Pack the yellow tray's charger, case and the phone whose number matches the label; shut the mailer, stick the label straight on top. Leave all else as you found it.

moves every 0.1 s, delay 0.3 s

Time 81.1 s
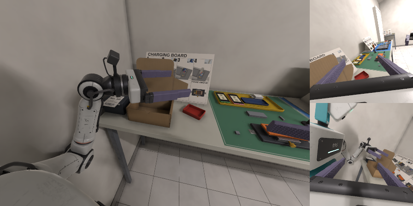C534 R546540270411507545543483588128e600597198 L519535337595507530529512405128e425598303 E529534

hold
E490500
E466501
E433501
E401502
E380502
E374502
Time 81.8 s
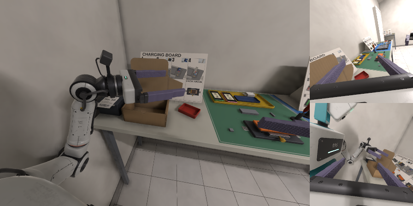C534 R540540276406507534533483593128e603597211 L506535339591507541540512409128e417598293 E522534

E385502
E411502
E447501
hold
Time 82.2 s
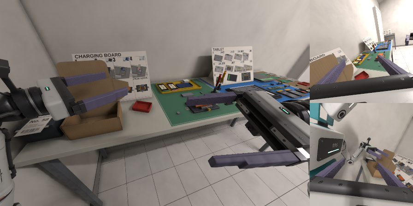C535 R511540291402507483482483597128e598597265 L450535328558507581580512441128e395598245 E493535

hold
hold
hold
hold
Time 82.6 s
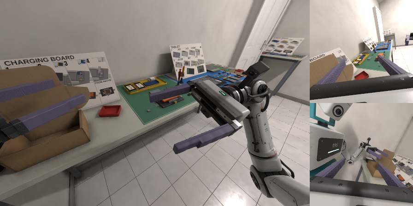C535 R500540292406507466465483592128e590597283 L433535318543507590589512457128e394598226 E482535

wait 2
R500496500e500496500 L500496500e500496500
R500490500e500490500 L500490500e500490500
R500485500e500484500 L500485500e500484500
R500480500e500480501 L500480500e499480501
R500475500e500477504 L500475500e498476504
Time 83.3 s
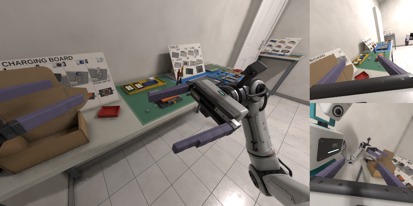C535 R500539292406507465465483592128e590598283 L433535318543507590589512457128e394599226 E482535

R500475500e500477503 L500475500e498476503
R500477500e500478502 L500477500e499477501
R500478500e500479500 L500478500e500479500
R500479500e500479500 L500479500e500479500
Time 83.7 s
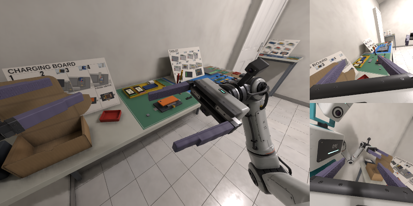C535 R500538292406507465465483592128e590596285 L433533318542507590590512457128e393597227 E482535

R500481500e500480498 L500481500e501481499
R500481500e500480498 L500481500e501481499
R500478500e500479500 L500478500e500479500
R500478500e500479500 L500478500e500479500
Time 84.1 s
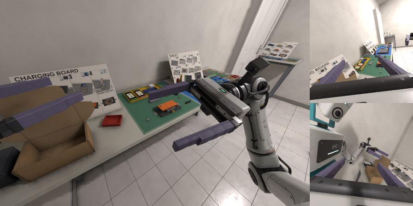C535 R500538292406507465465483592128e590596285 L433533318543507590589512457128e393597227 E482535

R500479500e500479500 L500479500e500479500
R500480500e500480500 L500480500e500480500
R500481500e500480499 L500481500e500481499
R500481500e500480499 L500481500e501481499
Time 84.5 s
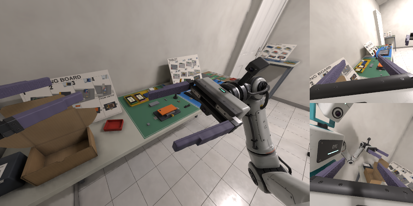C535 R500538292406507465465483592128e590596285 L433533318543507590589512457128e393597227 E482535

R500481500e500481498 L500481500e501481498
R500485500e500483495 L500485500e503484495
R500492500e500490495 L500492500e503490496
hold
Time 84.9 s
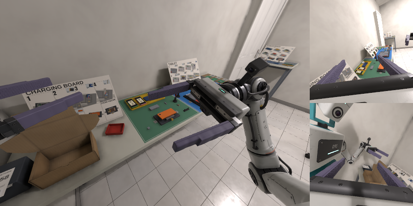C535 R500538292406507465465483592128e590596284 L433534318543507590589512457128e393597227 E482535

L500499500
L500499500
hold
R500499500
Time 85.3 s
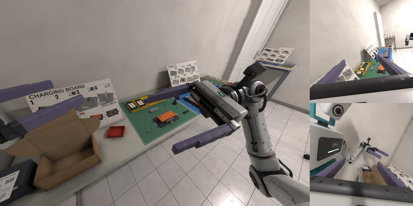C535 R500540292406507466465483592128e590597283 L433535318543507590589512457128e394598226 E482535

R503502502500501498460 L503500504500500500460
R511511506499505493460 L510501515500500500460
R521520510498509487460 L518503527500500500460
R530528515498513482460 L525504537499500501500
R536534518498515478460 L529505543497500503460
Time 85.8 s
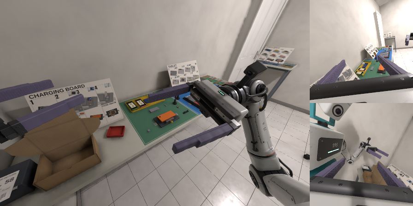C535 R501541293406509467466484593128e593596282 L434535319542507590590512457128e395598228 E482535

R540537519498516477460 L530507545495500505460
R542539519498516476460 L530508546493500507465
R543541519498516476475 L530509546490500509500e517472547
R542541519499516476500 L527510542486500512500e516462548
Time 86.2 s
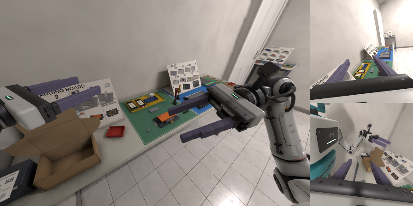C535 R514553299408535485482494598054e608589274 L445537336543511590589513456076e400594243 E482535

R540539518499516477500 L519510531482501516500e511452545
R536534516499515478500e518482487 L510510519480501519500
R529527513499512482500e518478489 L504509510479500520500
R522520509499509486500 L501508506478500519500
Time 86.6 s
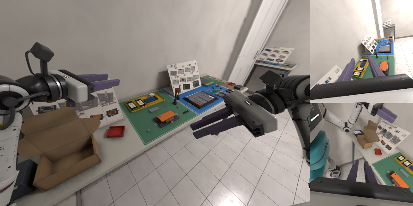C535 R533571308424565505506499600022e616584266 L457541355540533586586519453052e406578263 E482535

R513512505499505492500 L499508506478500519500
R505505503500502497500 L499508506480501518500
R502502501 L499506505483501515500e520455512
Re500501498 L498504504487500511500e515463507
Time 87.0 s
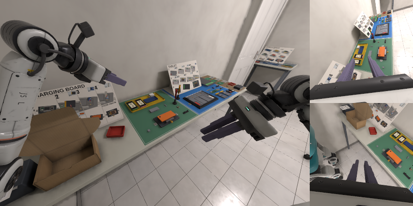C535 R544582313443581515522497597022e622577262 L459545360526568569579527445052e412554276 E482535

L498502503493499506500
L499502502497500503500
R499499500 L500501501
hold
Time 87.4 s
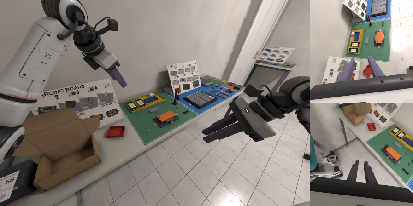C535 R545583313444582516523497597022e621578262 L458548362510585551573528437052e419538280 E482535

hold
hold
B500500495
B500500484
B500500470
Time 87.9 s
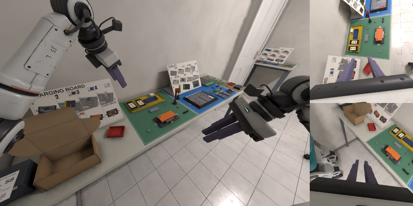C535 R545583313444582515523497597022e622577262 L458548362509586550572529437052e420538280 E482535

R501500500 L502500500 B500500457
B500500446
R501500500 B500500438
L501499500 B500500432
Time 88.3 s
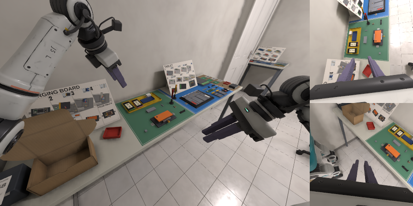C535 R545583313444582515523497597022e623577260 L458548362510586550572528437052e421538281 E482535

R501500499 B500500427
L501500500 B500500425
B500500426
B500500431
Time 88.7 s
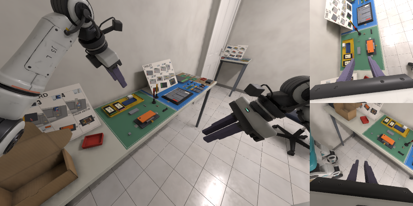C535 R545583313444582516523497597022e623578258 L459548362509586550572528437052e422537282 E482535

B500500437
B500500445
L499500500 B500500455
R499500501 L499500500500500500500 B500500467
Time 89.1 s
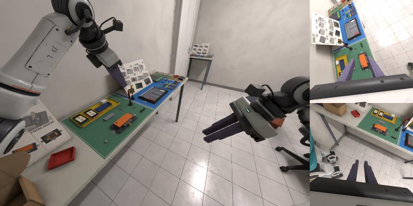C535 R545583313444581516523497597022e622578259 L459548362509586550572529437052e422538282 E482535

L498500500 B500500481
B501500493
R499500500 L498499500 B507500500
L499500500 B517500501
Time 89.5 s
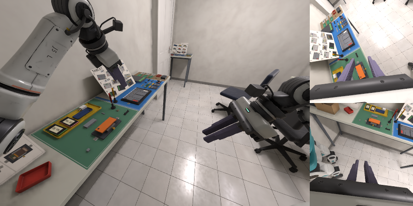C535 R545583313444581516523497597022e622578261 L458548362509586549572529437052e420537280 E482535

B529500500
B539500499
B548500500
B555500500
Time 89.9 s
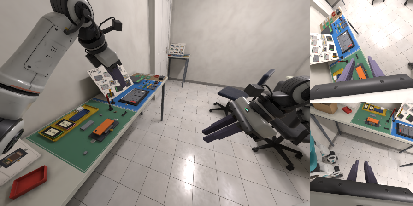C535 R545582313444582516523497597022e621578264 L458548362509586550572529437052e419538282 E482535

B561500500
B564500500
B566500500
B566500499
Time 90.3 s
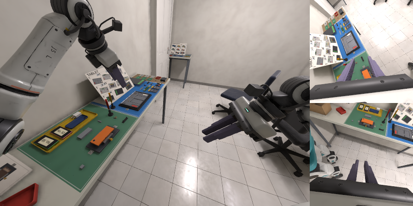C535 R545583313444582516523497597022e620578266 L458548362509586550572529437052e419538283 E482535

B565500499
B561500500
B555500500
B548500500
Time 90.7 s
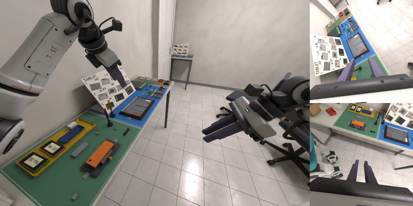C535 R545583313444582515523497597022e621577265 L458548362509586550572529437052e419538283 E482535

B540500500
B531500500
B520500500
B509500500
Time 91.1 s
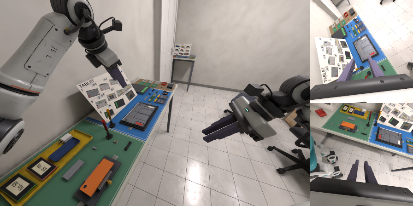C535 R545583313444582515523497597022e621577264 L458548362509586549572528437052e419537281 E482535

B501500503
B499500508
B500500516
B501500523
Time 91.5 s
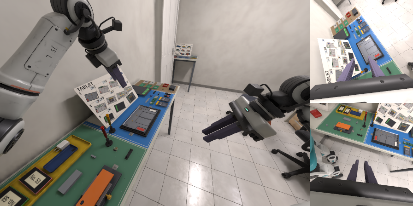C535 R545583313444582515523497597022e622577262 L458548362509586549572528437052e420537279 E482535

L498501500 B500500530
R499500500 B500500536
L499499499 B500500543
B501500549
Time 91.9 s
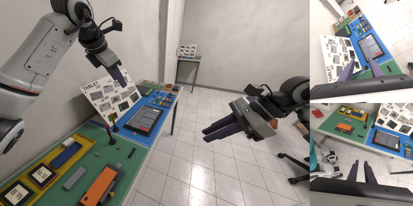C535 R545583313444582515523497597022e621577263 L458548362509586550572529437052e419538278 E482535

B500500555
B500500560
L499500499500499500500 B500500564
R499500500 L499500500 B500500569
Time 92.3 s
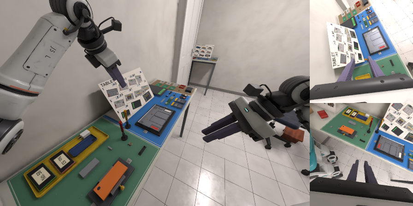C535 R545583313444582515523497597022e620577265 L458548362509586550572529437052e418538278 E482535

B500500573
B500500576
B500500579
B500500581
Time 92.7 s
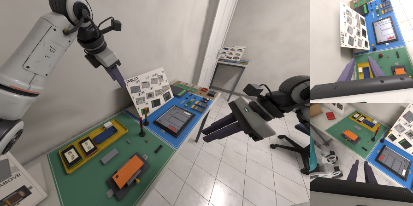C535 R545583313444582515523497597022e622577262 L457548362509586550573528438052e419538280 E482535

B500500583
B500500584
B500500584
B500500583
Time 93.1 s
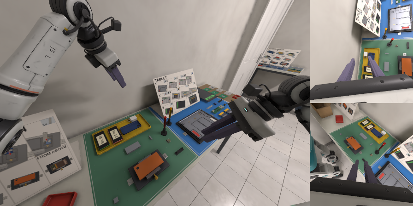C535 R545583313444582515523497597022e620577266 L457548362509586550573528437052e417538277 E482535

R500500500500500500500 B500500582
B500500581
B500500579
B500500576
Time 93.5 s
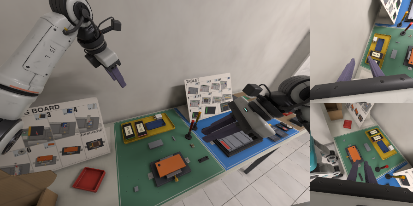C535 R545583313444582515523497597022e620577266 L457548362509586550573528437052e417538277 E482535

B500500573
B500500569
B500500565
B500500560
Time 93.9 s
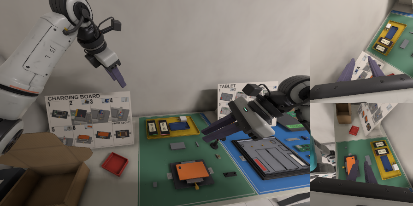C535 R545583313445582515523498597022e621577266 L457548362509586550573528437052e418538277 E482535

B500500555
L501500500 B500500549
B500500543
R501500500 B500500536
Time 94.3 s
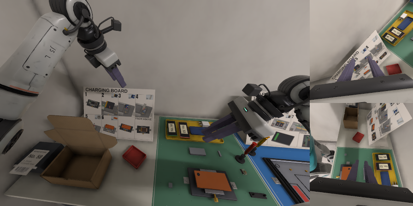C535 R545583313445582515523497597022e621577265 L457548362509586550573528437052e418538278 E482535

B500500529
L501500500 B500500523
B500500516
R501500499 L501500500 B500500509
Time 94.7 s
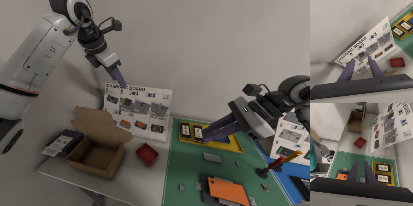C535 R545583313445582515523497597022e621577263 L458548362509586550573528437052e419538279 E482535

hold
hold
L500500500500501500500
hold
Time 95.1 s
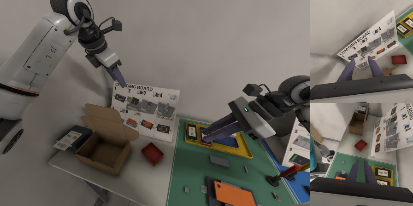C535 R545583313445582515523497597022e622577262 L458548362509586550573528437052e420538280 E482535

L500500500500500500500
hold
hold
hold
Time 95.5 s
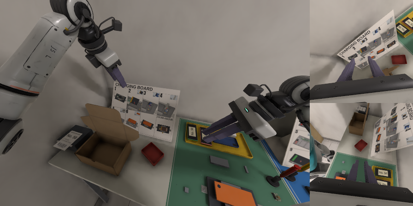C535 R545583313444582515523497597022e622577262 L458548362509586550572528437052e420538280 E482535

R511507505499500498500e503500494 L489501492501502498500
R524514510498501496500e507494488 L478501484503504497500e467514488
R535520515497503491500e509487491 L467502477504506496500e453518480
R544524520496504486500e510482498 L461502471505508495500e450521472
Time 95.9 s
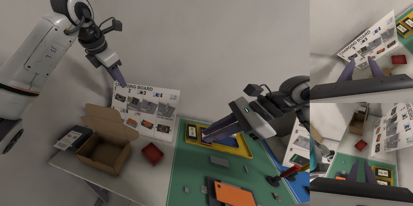C535 R546583313445582515522497597022e622577261 L458548361510586550572528437052e417539279 E482535

R547526522496504487500e510479497 L457505469504509495500e447520465
R547527522497503491500e508485494 L457509468503508497500e453518461
R547527522498502494500 L458514468502507499500
R546527523499502496500 L460521469500505500500
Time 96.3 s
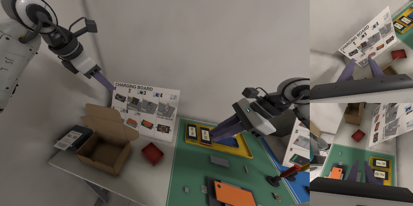C535 R562592320457590512526499596022e626571258 L443549351520581555568529432052e396547268 E482535

R545528523499501496500 L462529471499503501500
R544528523500501497500 L463536474498502503500
R542528522500501498500 L465540478497500504500
R538527521500501498500 L467542481496499505500
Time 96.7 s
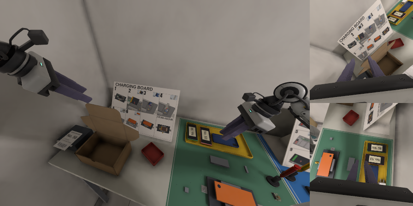C535 R582604330464593510529501596022e627569257 L425556337526579555562530428052e381557251 E482535

R529523517 L469542486496498504500
R520519512501501498500 L473539489497498503500
R510511507 L480530492498499502500
L486520495499499501500
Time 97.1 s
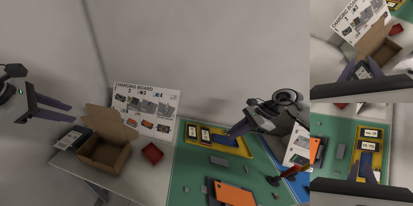C535 R599616338467594509530501596022e627567259 L410574328521583552560531426052e374564236 E482535

L493510498
L498503500
hold
L500500500
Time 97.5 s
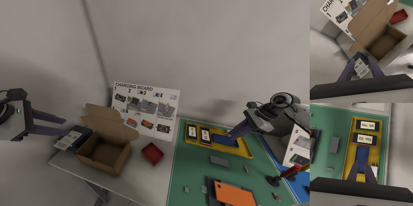C535 R603620341468594510530500595022e627567260 L402585325518584551561531427052e372566229 E482535

R500501500
R497506501
R494512502
R493514503500499501500
R493513503
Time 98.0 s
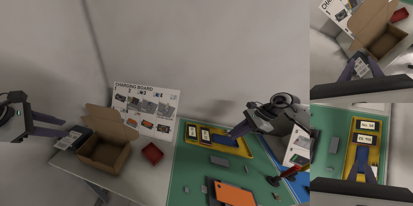C535 R603621341468594510530500595022e627567260 L402585326518584551561531427052e372566229 E482535

R495511503
R496509501
R497509501
R497508501500500500518
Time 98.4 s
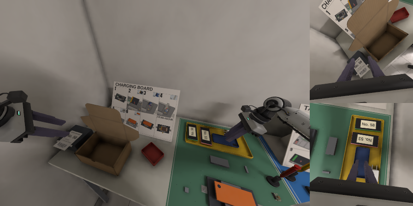C535 R600627342467594510529500596022e627568261 L402585326518584550561531427052e372566229 E482535

hold
hold
R500500500
hold
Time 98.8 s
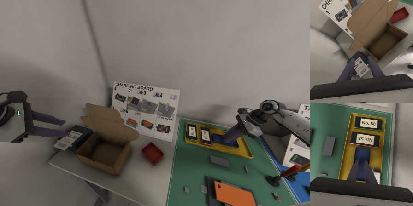C535 R599630342467594510529500596030e626568261 L402585326518584551561531427052e372566229 E482535

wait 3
R500499500
R500494500
R499486499
R492476496
R482470493
